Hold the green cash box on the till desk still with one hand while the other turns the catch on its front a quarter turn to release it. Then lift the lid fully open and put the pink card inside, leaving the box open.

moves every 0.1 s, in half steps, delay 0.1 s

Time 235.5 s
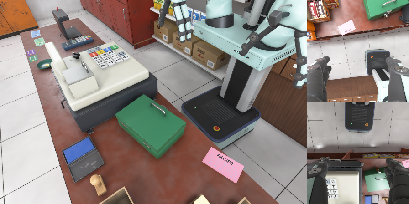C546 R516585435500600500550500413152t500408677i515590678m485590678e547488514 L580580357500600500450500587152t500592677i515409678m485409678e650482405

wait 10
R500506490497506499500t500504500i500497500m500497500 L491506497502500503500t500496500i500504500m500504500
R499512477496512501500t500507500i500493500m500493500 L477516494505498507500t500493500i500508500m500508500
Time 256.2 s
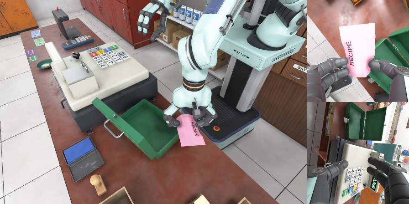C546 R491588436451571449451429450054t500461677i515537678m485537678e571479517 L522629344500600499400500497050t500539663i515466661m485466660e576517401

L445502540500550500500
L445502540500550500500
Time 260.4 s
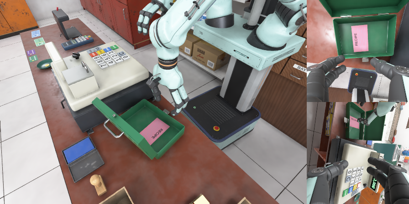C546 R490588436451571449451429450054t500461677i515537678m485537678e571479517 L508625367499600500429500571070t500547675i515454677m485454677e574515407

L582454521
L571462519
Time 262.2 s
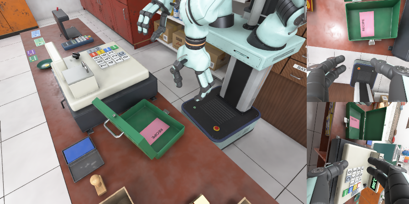C546 R491588436451571449451429450054t500461677i515537678m485537678e571479517 L527614372500600500429500571070t500547675i515454677m485454677e591497410

hold
hold
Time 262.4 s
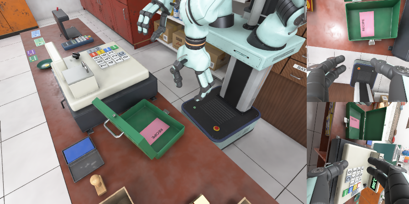C546 R491588436451571449451429450054t500461677i515537678m485537678e571479517 L527614372500600500429500571070t500547675i515454677m485454677e591497410

hold
hold
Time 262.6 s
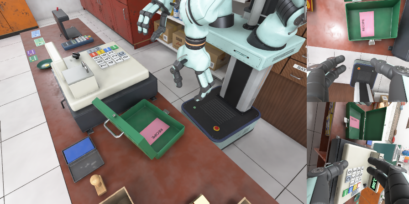C546 R491588436451571449451429450054t500461677i515537678m485537678e571479517 L527614372500600500429500571070t500547675i515454677m485454677e591497410

done
